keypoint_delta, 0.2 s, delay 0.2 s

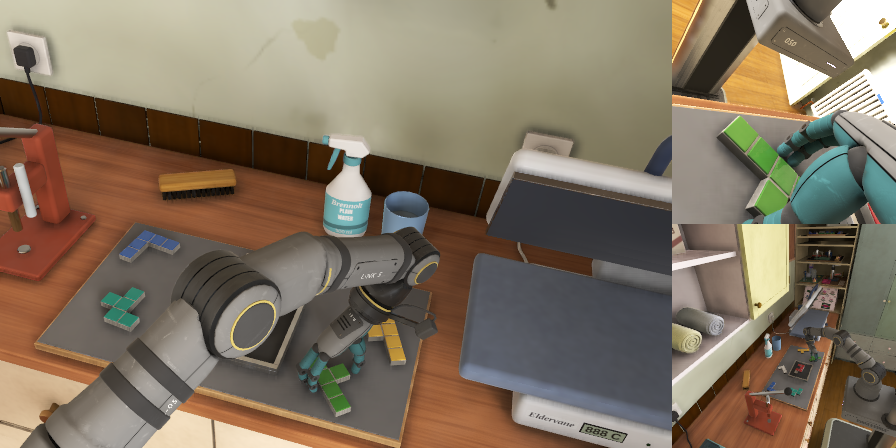R 57 767 605, 0 100 0, -89 0 -45, 59, tips 12 3 104, 18 75 106, 4 75 106. Base. Camera 1656, 5 62 78, 100 -8 0

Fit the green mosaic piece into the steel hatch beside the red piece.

R500500500486500493514500507t500509500i500493500m500491500 B500500500
